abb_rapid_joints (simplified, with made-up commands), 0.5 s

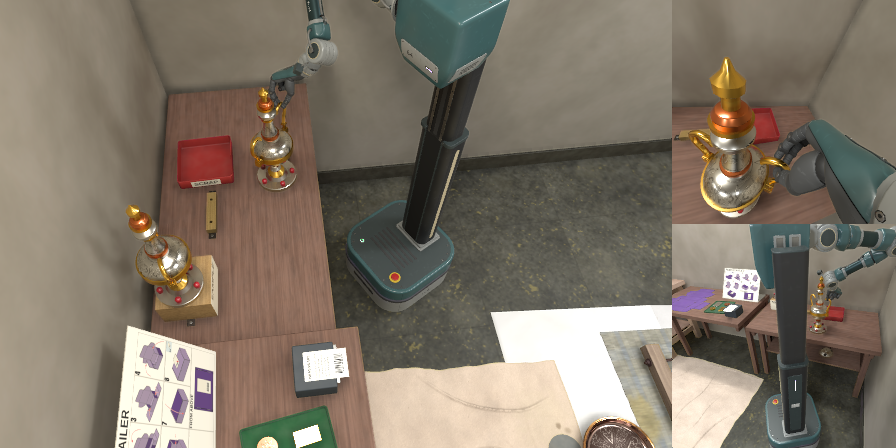R joints -5 86 -53 136 -5 -74 153, 320 -337 1008, 33 15 -93, 44 -90 1, 7, tips 15 35 124, 24 58 125, 6 58 125, -10 43 56, -22 42 51. Torso joints 906. Base. Camera 863 688 2165, -31 -42 -86, -80 60 0
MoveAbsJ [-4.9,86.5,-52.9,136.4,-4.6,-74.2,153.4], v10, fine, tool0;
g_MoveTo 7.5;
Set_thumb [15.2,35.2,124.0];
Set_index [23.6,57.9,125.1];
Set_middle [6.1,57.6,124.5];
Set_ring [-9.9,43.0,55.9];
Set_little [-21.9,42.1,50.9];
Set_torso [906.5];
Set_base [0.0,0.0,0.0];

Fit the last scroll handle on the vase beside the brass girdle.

MoveAbsJ [-5.1,85.6,-53.1,135.2,-5.3,-73.7,153.4], v20, fine, tool0;
g_MoveTo 0.0;
Set_thumb [16.7,43.6,121.9];
Set_index [22.8,53.6,123.7];
Set_middle [6.3,52.2,122.3];
Set_ring [-10.0,43.2,55.8];
Set_little [-21.5,42.1,50.8];
Set_base [0.0,0.1,0.0];
